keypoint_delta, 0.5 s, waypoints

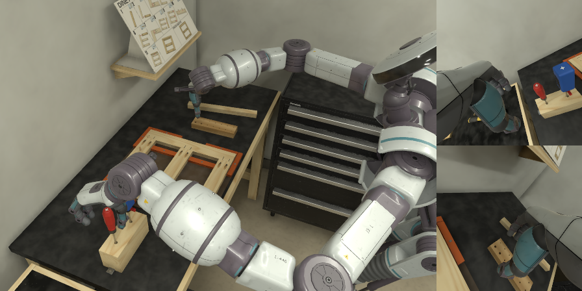R -67 1002 1377, 4 100 5, -13 -4 99, 73, tips 22 11 153, 30 104 155, 6 105 154. L -275 823 624, -1 100 1, 97 1 -24, 70, tips 21 -12 153, 30 -103 155, 6 -103 154. Base. Camera 1154, 2 66 75, 100 -3 0

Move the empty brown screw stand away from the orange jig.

R559555545454497497530503483t500500500i500500500m500500500 L500499501504501498496501500t500499500i500501500m500500500 B500500500
